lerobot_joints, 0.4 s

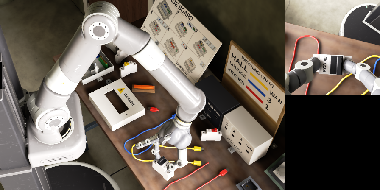R joints -15 28 -33 115 -23 68 -154, 431 -171 116, -36 -23 -91, -53 85 -1, 40, tips 0 -33 175, 30 107 171, 0 30 177, -30 99 174. Torso joints 717. Camera 188 -936 1521, 13 60 -79, 98 -20 0
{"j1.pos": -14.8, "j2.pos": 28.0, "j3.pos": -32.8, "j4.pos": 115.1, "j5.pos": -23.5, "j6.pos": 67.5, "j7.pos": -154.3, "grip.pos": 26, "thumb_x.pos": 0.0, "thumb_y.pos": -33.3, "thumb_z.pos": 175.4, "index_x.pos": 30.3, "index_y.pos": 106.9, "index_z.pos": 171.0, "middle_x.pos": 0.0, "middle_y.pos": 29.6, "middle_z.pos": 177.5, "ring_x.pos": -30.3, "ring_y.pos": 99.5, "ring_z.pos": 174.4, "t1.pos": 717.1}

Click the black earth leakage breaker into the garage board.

{"j1.pos": -23.5, "j2.pos": 23.0, "j3.pos": -31.2, "j4.pos": 110.1, "j5.pos": -30.5, "j6.pos": 79.0, "j7.pos": -157.1, "grip.pos": 16, "thumb_x.pos": 0.0, "thumb_y.pos": -22.0, "thumb_z.pos": 172.6, "index_x.pos": 30.3, "index_y.pos": 108.1, "index_z.pos": 170.4, "middle_x.pos": 0.0, "middle_y.pos": 12.9, "middle_z.pos": 172.6, "ring_x.pos": -30.3, "ring_y.pos": 95.8, "ring_z.pos": 175.7, "t1.pos": 717.3}
